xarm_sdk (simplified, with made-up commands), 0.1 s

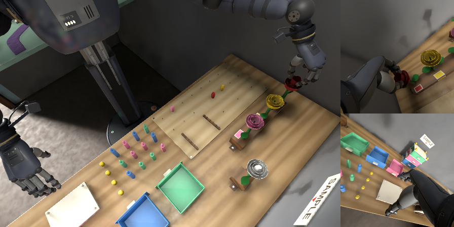R 430 -310 214, 0 0 -100, 100 0 0, 96, tips 15 -12 123, 21 106 124, 4 106 125, -13 107 122, -28 104 102. L 615 548 203, 1 0 -100, -100 -5 -1, 21, tips 15 -28 124, 24 -63 126, 7 -65 126, -10 -43 56, -22 -42 51. Base. Camera 772 -32 742, -48 21 -85, 54 84 -10
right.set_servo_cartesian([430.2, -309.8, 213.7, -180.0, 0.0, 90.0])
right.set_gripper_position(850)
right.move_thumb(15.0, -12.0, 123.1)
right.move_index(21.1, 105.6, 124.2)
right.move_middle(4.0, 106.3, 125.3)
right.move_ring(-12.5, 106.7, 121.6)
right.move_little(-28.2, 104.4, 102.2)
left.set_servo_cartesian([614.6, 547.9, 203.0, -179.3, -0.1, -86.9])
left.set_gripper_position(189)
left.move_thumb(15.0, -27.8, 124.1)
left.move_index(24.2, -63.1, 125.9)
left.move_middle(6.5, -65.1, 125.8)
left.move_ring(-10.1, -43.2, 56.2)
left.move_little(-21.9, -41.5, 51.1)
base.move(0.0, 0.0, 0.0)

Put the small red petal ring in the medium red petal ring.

right.set_servo_cartesian([430.3, -309.9, 213.7, -180.0, 0.0, 90.0])
left.set_servo_cartesian([614.1, 547.5, 200.2, -179.3, -0.1, -86.9])
left.set_gripper_position(52)
left.move_thumb(16.0, -36.0, 122.3)
left.move_index(23.2, -57.8, 124.5)
left.move_middle(6.4, -61.7, 124.8)
left.move_ring(-10.2, -43.4, 56.0)
left.move_little(-21.2, -40.8, 51.9)
